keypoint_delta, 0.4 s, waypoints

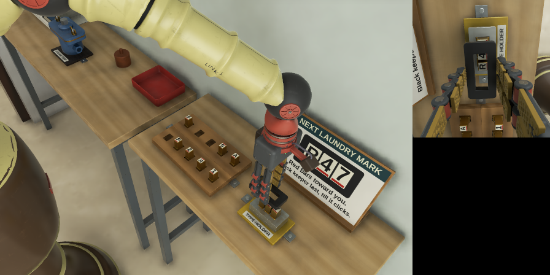R 143 689 473, 1 100 0, -75 1 -66, 43. Camera 801, 0 74 67, 100 0 0

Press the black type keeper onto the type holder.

R506520484492500491512500511
